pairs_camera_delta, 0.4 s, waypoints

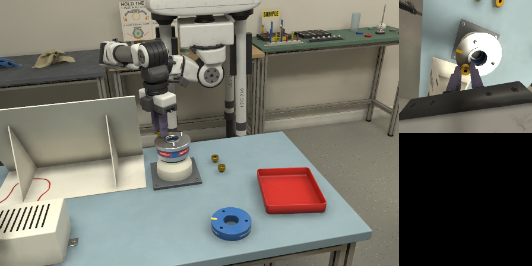R -112 -5 1021, 4 89 45, 68 30 -66, 20. Base. Camera 588, -4 -89 -45

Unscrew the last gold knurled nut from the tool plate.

position x=+1 y=+0 z=+0 rotation rx=-0.5 ry=-14.6 rz=-7.3 grip=+11 | base forward=+0 left=+0 turn_left=+0.0
